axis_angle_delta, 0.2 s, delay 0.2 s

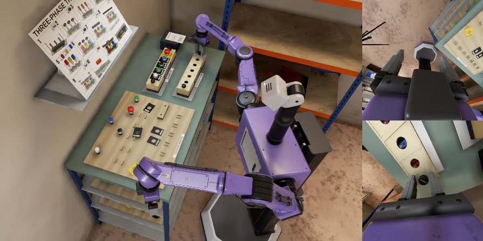R 159 -808 90, 3 11 -99, 62 -78 -7, 33. L 564 161 320, 0 0 -100, 0 -100 0, 94. Base. Camera 569 610 1397, -13 -58 -81, -98 18 3

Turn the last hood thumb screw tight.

right position: -0.1 0.0 -0.1; rotation: 0.00 0.00 1.00 62.5
left position: 0.0 -0.1 0.0
base: 0.0 0.0 0.0
